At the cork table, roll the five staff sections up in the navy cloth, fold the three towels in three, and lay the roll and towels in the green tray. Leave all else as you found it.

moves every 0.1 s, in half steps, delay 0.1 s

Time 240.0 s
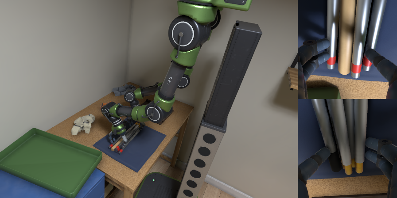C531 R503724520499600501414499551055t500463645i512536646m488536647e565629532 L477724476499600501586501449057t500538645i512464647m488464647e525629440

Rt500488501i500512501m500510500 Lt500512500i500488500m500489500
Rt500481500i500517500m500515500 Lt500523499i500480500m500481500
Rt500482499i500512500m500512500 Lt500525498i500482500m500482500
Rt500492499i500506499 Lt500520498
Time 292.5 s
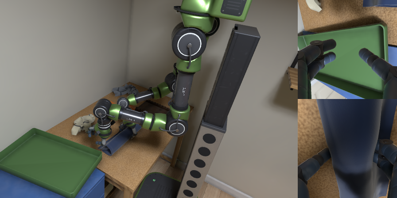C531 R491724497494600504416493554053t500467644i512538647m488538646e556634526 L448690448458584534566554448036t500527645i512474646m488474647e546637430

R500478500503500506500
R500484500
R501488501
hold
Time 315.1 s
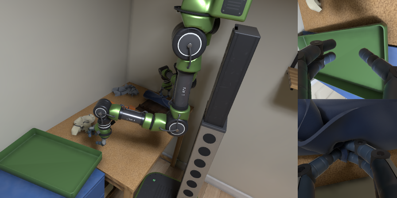C531 R557715616485598509415483550003t500484644i512502647m488506645e578637540 L448690448458584534566554448036t500527645i512474646m488474647e546637430

R503488497506500500500
R501482496
R500474494507502501500
R500472492507502501500
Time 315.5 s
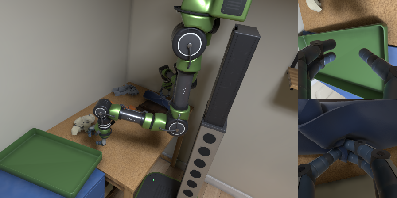C531 R557713615485598511415482550002t500484644i512502647m488505645e579637539 L448690448458584534566554448036t500527645i512474646m488474647e546637430

R499470490508502500500
R497468489508502500500
R497468486510502501500
R496470484510502501500
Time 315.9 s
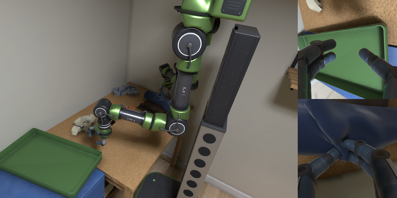C531 R556708614485598515416479550002t500484644i512502647m488505645e580638535 L448690448458584534566554448036t500527645i512474646m488474647e546637430

R494472483510502501500
R491472480510502501500
R491472477513502501500
R491472477513502501500
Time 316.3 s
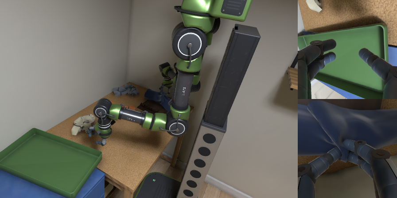C531 R555703611484596522417475550002t500484644i512502647m488505645e582638530 L448690448458584534566554448036t500527645i512474646m488474647e546637430

R491472477513502501500
R493472479511502500500i500478488
R494472480511502500500
R496470484513502501500
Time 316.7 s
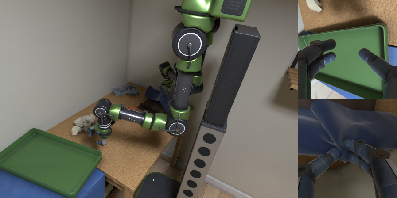C531 R553699608485595529418472549002t500484644i512502647m488505645e585637524 L448690448458584534566554448036t500527645i512474646m488474647e546637430

R497472486511502500500
R497474489511504500500
R499480490
R500486494506502500500
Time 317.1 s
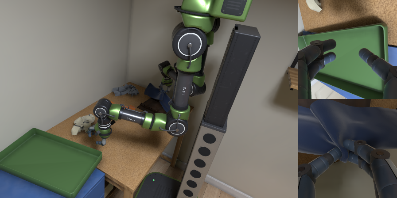C531 R552694606485592536419468549002t500484644i512502647m488505645e588636519 L448690448458584534566554448036t500527645i512474646m488474647e546637430

hold
R501494499
hold
hold
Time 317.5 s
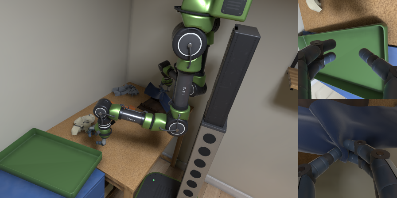C531 R552694606485592537419468548002t500484644i512502647m488505645e589636519 L448690448458584534566554448036t500527645i512474646m488474647e546637430

hold
hold
hold
hold
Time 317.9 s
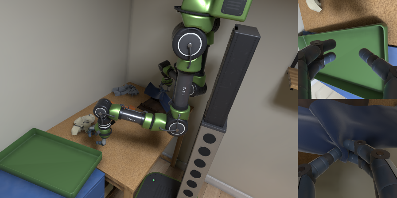C531 R552694606485592537419468548002t500484644i512502647m488505645e589636519 L448690448458584534566554448036t500527645i512474646m488474647e546637430

hold
hold
R500498497500498500500
R500498494500496500500
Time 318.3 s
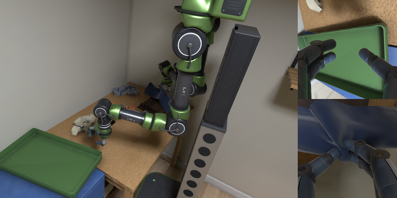C531 R552694606485592537419468548002t500484644i512502647m488505645e589636519 L448690448458584534566554448036t500527645i512474646m488474647e546637430

R499498487500492497500
R497496483499488496500
R496496479499482496500
R496496476499480493500
